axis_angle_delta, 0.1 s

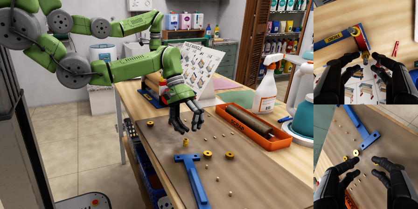R 483 -341 80, 9 -52 -85, -57 67 -47, 28, tips 19 -22 146, 18 22 147, -18 22 147, -18 -22 147. L 598 259 155, -1 2 -100, 35 94 1, 27, tips 18 21 146, 18 -22 146, -18 -21 146, -18 21 147. Base. Camera 147 -877 443, 34 85 -40, 93 -38 -1

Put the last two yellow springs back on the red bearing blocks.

right position: 0.3 0.0 -0.2; rotation: 0.51 -0.21 -0.84 25.1; gripper: 2.8; index: 0.0 0.0 -0.1; middle: 0.0 0.0 0.0; ring: 0.0 0.0 0.0
left position: 0.0 0.0 0.0; gripper: 2.7; thumb: 0.0 0.0 0.0; index: 0.0 0.0 0.0; middle: 0.0 0.1 0.0; ring: 0.0 0.0 0.0
base: 0.0 0.0 0.0
